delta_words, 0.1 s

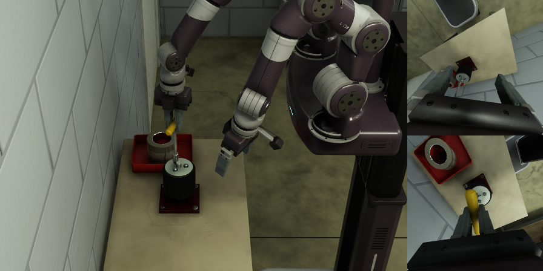R -80 1088 1458, 1 100 0, 95 -1 -32, 19. L 80 1041 1247, -18 96 22, -61 6 -79, 94. Base. Camera 1367, 0 61 79, 100 0 0

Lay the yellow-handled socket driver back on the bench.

R right 3 up 17 cw 5 close 19 L left 3 away 5 tipaway 1 ccw 3 tipright 1 B500500500
